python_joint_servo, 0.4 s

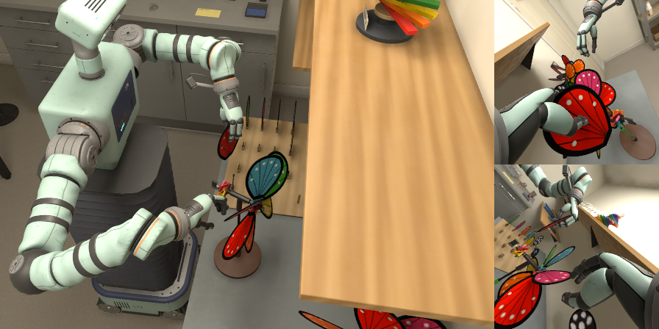R joints 5 83 31 103 146 -79 -21, 415 -393 1248, 41 25 -88, 48 76 44, 26, tips 13 20 104, 20 59 106, 5 58 105. L joints 94 18 -42 91 101 -102 64, 419 -142 1252, 2 -9 -100, -56 82 -9, 0, tips 19 -36 103, 20 -46 106, 5 -40 103. Torso joints 314. Base. Camera 507 -881 1994, -4 66 -75, 99 10 3
right.servo_j([0.081, 1.452, 0.534, 1.802, 2.544, -1.375, -0.371])
right.gripper.move(0.026)
right.move_thumb(0.013, 0.020, 0.104)
right.move_index(0.020, 0.059, 0.106)
right.move_middle(0.005, 0.058, 0.105)
left.servo_j([1.642, 0.320, -0.729, 1.594, 1.767, -1.780, 1.113])
left.gripper.move(0.000)
left.move_thumb(0.019, -0.036, 0.103)
left.move_index(0.020, -0.046, 0.106)
left.move_middle(0.005, -0.040, 0.103)
torso.move(0.314)
base.move(0.000, 0.000, 0.000)

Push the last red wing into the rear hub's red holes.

right.servo_j([0.082, 1.454, 0.532, 1.804, 2.543, -1.372, -0.370])
right.move_index(0.020, 0.058, 0.105)
left.servo_j([1.707, 0.193, -0.802, 1.445, 1.689, -1.645, 1.023])
left.move_thumb(0.020, -0.079, 0.065)
left.move_index(0.012, -0.015, 0.085)
left.move_middle(0.002, -0.020, 0.088)
